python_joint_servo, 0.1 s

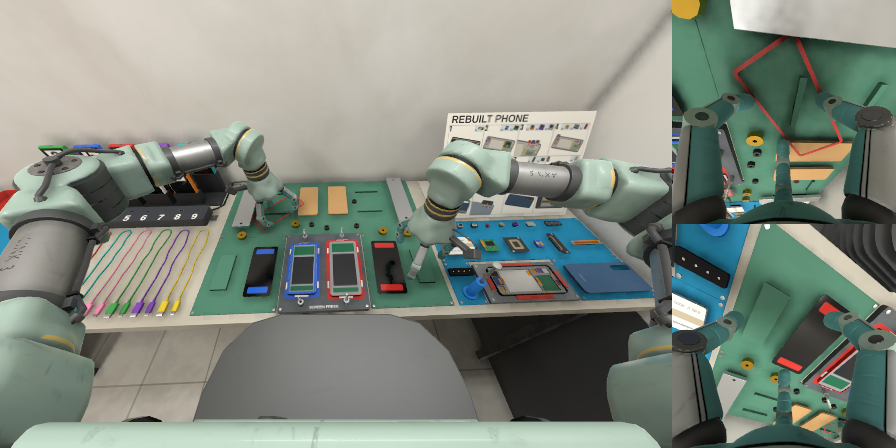R joints 90 46 -91 124 -125 109 131, 405 -196 69, 0 0 -100, -3 100 0, 99, tips 0 -58 147, 50 29 146, -50 29 147. L joints 89 33 -96 80 -115 89 59, 594 180 26, 8 -12 -99, 79 62 -1, 76, tips 0 48 147, 38 -24 147, -39 -24 147. Torso joints 287. Base. Head 0 48. Camera 105 0 517, 67 0 -75, 0 -100 0
right.servo_j([1.579, 0.811, -1.584, 2.171, -2.182, 1.899, 2.287])
right.gripper.move(0.099)
right.move_thumb(0.000, -0.058, 0.147)
right.move_index(0.050, 0.029, 0.146)
right.move_middle(-0.050, 0.029, 0.147)
left.servo_j([1.547, 0.576, -1.680, 1.404, -2.010, 1.556, 1.033])
left.gripper.move(0.076)
left.move_thumb(0.000, 0.048, 0.147)
left.move_index(0.038, -0.024, 0.147)
left.move_middle(-0.039, -0.024, 0.147)
torso.move(0.287)
base.move(0.000, 0.000, 0.000)
head.move(-0.001, 0.837)

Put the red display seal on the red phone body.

left.servo_j([1.557, 0.539, -1.676, 1.358, -2.002, 1.565, 1.021])
left.gripper.move(0.061)
left.move_thumb(0.000, 0.043, 0.147)
left.move_index(0.037, -0.022, 0.147)
left.move_middle(-0.037, -0.021, 0.146)
